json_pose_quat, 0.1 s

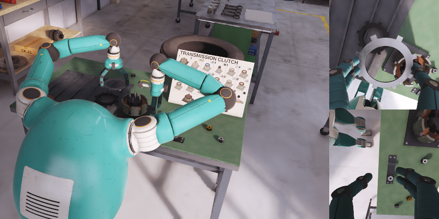R 350 -183 170, 1 0 -100, 99 13 1, 52, tips 0 -35 145, 12 34 146, -12 35 147. L 529 99 143, 0 -1 -100, 40 -92 1, 112, tips 0 68 146, 12 -61 147, -12 -60 147. Base. Camera -718 -490 945, 80 20 -57, 29 -95 8
{"right": {"position": [0.350, -0.183, 0.170], "rotation": [0.004, 0.658, 0.753, 0.003], "gripper": 0.052, "thumb": [0.000, -0.035, 0.145], "index": [0.012, 0.034, 0.146], "middle": [-0.012, 0.035, 0.147]}, "left": {"position": [0.529, 0.099, 0.143], "rotation": [0.003, 0.979, 0.202, -0.003], "gripper": 0.112, "thumb": [0.000, 0.068, 0.146], "index": [0.012, -0.061, 0.147], "middle": [-0.012, -0.060, 0.147]}, "base": [0.000, 0.000, 0.000]}

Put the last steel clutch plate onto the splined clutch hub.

{"right": {"rotation": [0.003, 0.658, 0.753, 0.003], "index": [0.012, 0.035, 0.146]}, "left": {"position": [0.526, 0.046, 0.153], "rotation": [0.005, 0.979, 0.202, -0.002], "gripper": 0.097, "thumb": [0.000, 0.051, 0.149], "index": [0.012, -0.049, 0.148], "middle": [-0.012, -0.046, 0.148]}}
